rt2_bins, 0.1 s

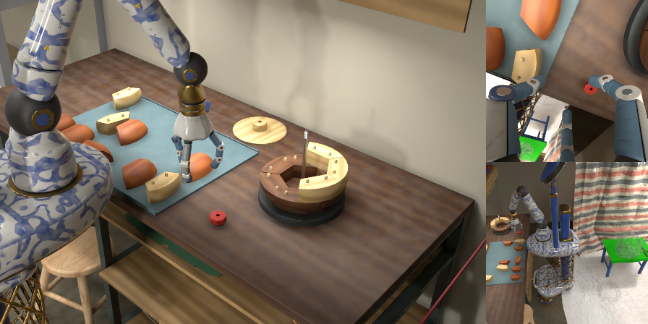R 360 -179 122, 1 0 -100, -5 -100 0, 76, tips 0 -46 147, 40 23 147, -39 23 147. Base. Camera -466 -1073 918, 63 56 -54, 67 -74 1

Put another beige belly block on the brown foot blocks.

0 123 142 123 127 128 133 119 128 128 128 128 128 128 128 128 128 128 128 128
